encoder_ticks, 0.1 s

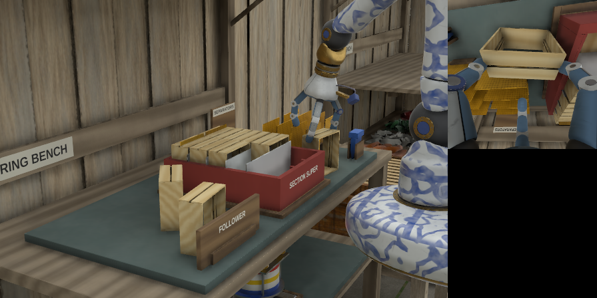R joints 17 -5 -3 132 4 38 -77, 393 -111 996, 25 -4 -97, 58 81 12, 103, tips 0 -68 147, 56 37 146, -38 22 147. Torso joints 506. Base. Camera -204 1318 1373, 50 -82 -27, -86 -51 -1
2241,1992,2011,3551,2093,2483,1175,103,0,-68,147,56,37,146,-38,22,147,506,0,0,2048

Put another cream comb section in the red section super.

2240,1966,2011,3520,2088,2539,1181,88,0,-56,148,44,20,147,-37,21,146,506,0,0,2048
